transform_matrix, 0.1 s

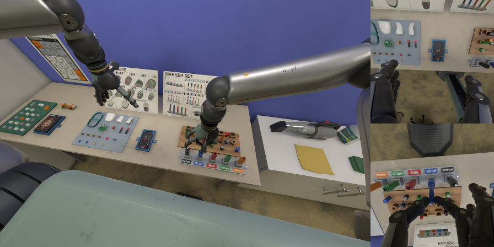R 398 -10 188, -1 2 -100, -4 100 2, 6, tips 0 -14 145, 23 77 145, 0 10 147, -23 78 145. L 447 378 329, 0 0 -100, 0 -100 0, 126, tips 0 76 145, 23 -74 147, 0 -74 147, -23 -74 147. Base. Camera 127 17 709, 57 12 -81, 21 -98 0
right matrix: -0.999 -0.041 -0.008 0.398 -0.041 0.999 0.018 -0.010 0.007 0.018 -1.000 0.188; gripper: 0.006; thumb: 0.000 -0.014 0.145; index: 0.023 0.077 0.145; middle: 0.000 0.010 0.147; ring: -0.023 0.078 0.145
left matrix: 1.000 0.000 0.002 0.447 0.000 -1.000 0.004 0.378 0.002 -0.004 -1.000 0.329; gripper: 0.126; thumb: 0.000 0.076 0.145; index: 0.023 -0.074 0.147; middle: 0.000 -0.074 0.147; ring: -0.023 -0.074 0.147
base: 0.000 0.000 0.000

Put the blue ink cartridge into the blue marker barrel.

right matrix: -0.999 -0.041 -0.007 0.397 -0.041 0.999 0.018 -0.010 0.006 0.018 -1.000 0.185; gripper: 0.000; thumb: 0.000 -0.005 0.142; index: 0.023 0.078 0.145; middle: 0.000 -0.003 0.141
